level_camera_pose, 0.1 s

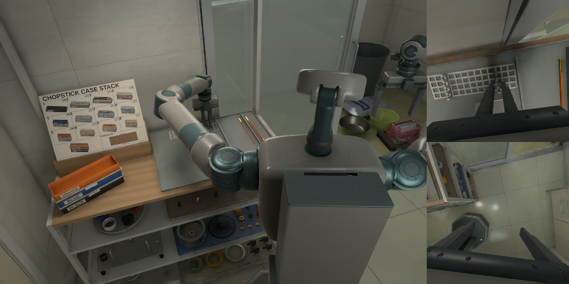R 650 673 988, 0 100 0, 100 0 -8, 128. L -96 915 1321, 0 100 0, 97 0 24, 20. Base. Camera 951, -4 61 79, 100 7 0
R662668497500600500600500492128 L476729580500600500597500524020 B500500500

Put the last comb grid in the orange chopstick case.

L476732580500600500597500524020
